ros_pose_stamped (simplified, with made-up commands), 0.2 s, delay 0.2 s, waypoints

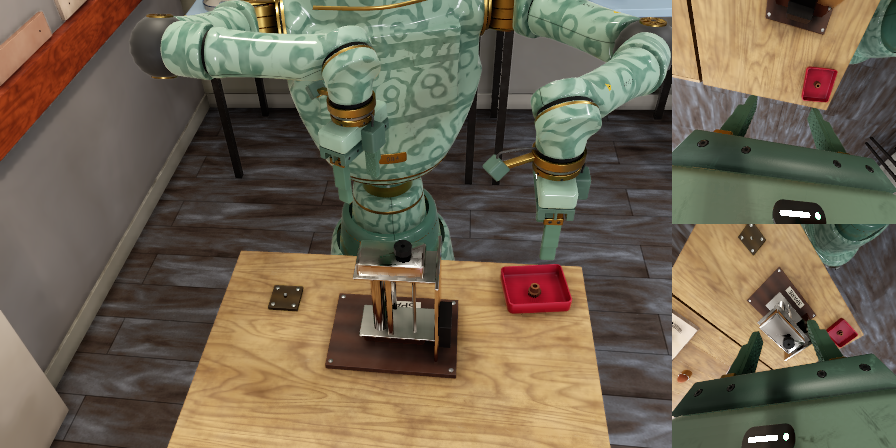R 456 -83 325, 1 1 -100, -76 65 0, 63. L 565 181 276, 1 0 -100, -97 22 -1, 72. Camera 1248 -108 955, -74 -2 -67, 6 99 -10
right_pose: {position: {x: 0.4564, y: -0.0830, z: 0.3249}, orientation: {x: -0.418, y: 0.908, z: 0.003, w: 0.005}}
right_gripper: {position: 0.0633}
left_pose: {position: {x: 0.5650, y: 0.1809, z: 0.2758}, orientation: {x: -0.623, y: 0.782, z: -0.002, w: 0.002}}
left_gripper: {position: 0.0717}

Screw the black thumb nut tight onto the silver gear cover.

finished: true
